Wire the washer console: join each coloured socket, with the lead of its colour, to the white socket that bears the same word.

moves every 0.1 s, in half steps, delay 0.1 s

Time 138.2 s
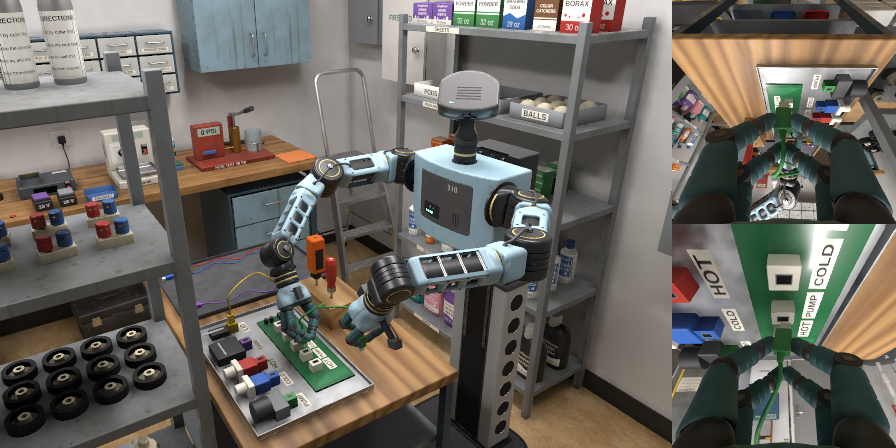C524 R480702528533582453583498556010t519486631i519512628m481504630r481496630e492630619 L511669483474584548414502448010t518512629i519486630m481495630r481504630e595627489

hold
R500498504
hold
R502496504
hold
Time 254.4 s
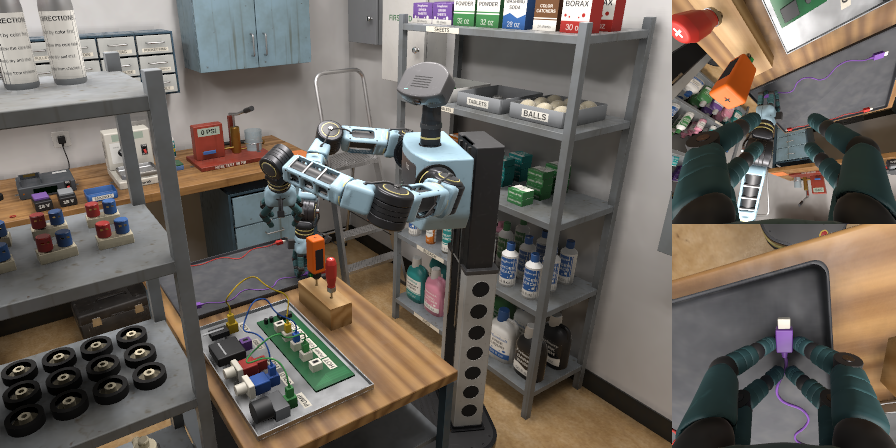C524 R469720640492600498533501406015t518485632i519516631m481509631r481493631e493623703 L462651593496588547400500491048t518532631i519468631m481468631r481532631e531620536

Rt500508497i500490496m500492495r500509495
Rt500512496i500484494m500486492r500514492
Rt500512496i500483494m500485492r500515492
R502502502t500511496i500484494
R502494502498498502500
R502482502496496502500
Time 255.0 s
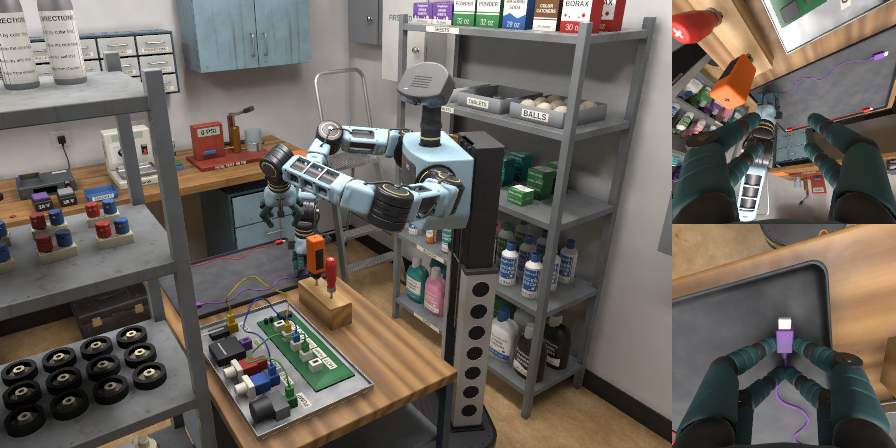C524 R470720640492600498533501406012t519487631i519515630m481506630r481495630e493623703 L462651593496588547400500491048t518532631i519468631m481468631r481532631e531620536

R500460504496490502500
R500436508494482504500
R496410516494474504500
R492392522492468506500
R486382528492462506500
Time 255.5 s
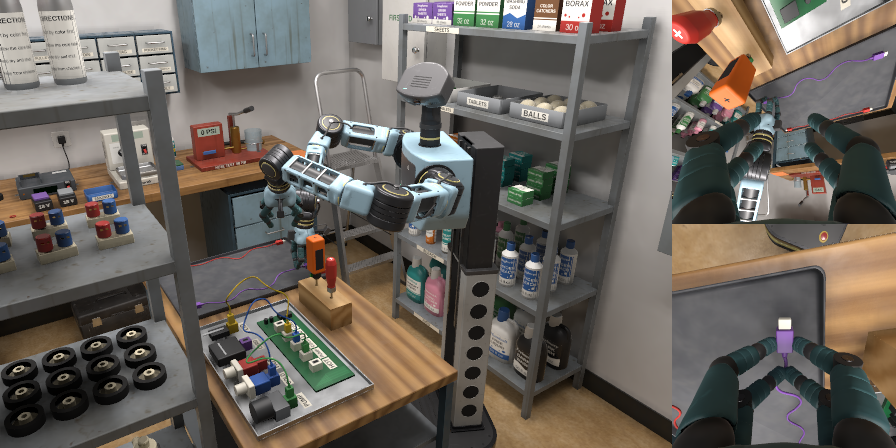C524 R469710641491599494542498409012t519487631i519515631m481506630r481495630e494617709 L462651593496588547400500491048t518532631i519468631m481468631r481532631e532620536

R484376532490458506500
R482372534490458506500
R482372534490458506500 L502500504
R482372534490458506500 L502508510502500500500
R482372534490458506500 L502520520506500502500
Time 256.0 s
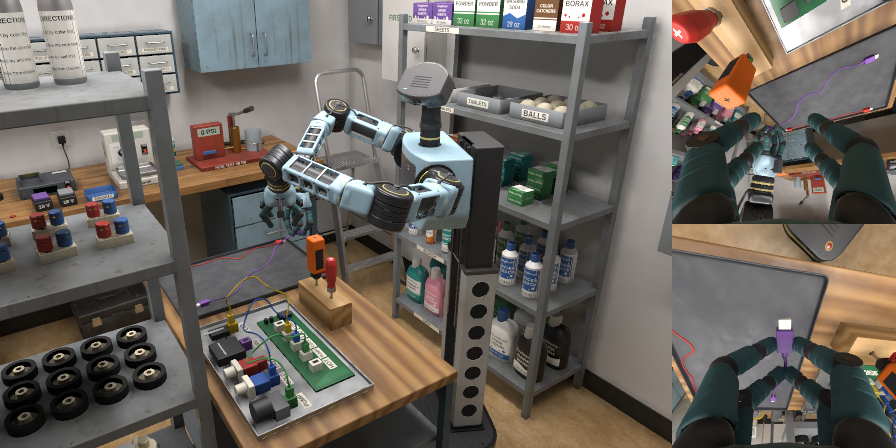C524 R465682647489598483568495427012t519487631i519515631m481506630r481495630e499608725 L462651593496588547400500491048t518532631i519468631m481468631r481532631e532620536

R482372534490458506500e526480542 L498538538512500502500
R482372534490456506500 L496554552516500502500
R484372532490456506500 L496566564522500502500
R484376530490458506500 L496572568524500502500
R484382526490458506500 L496576572526498502500
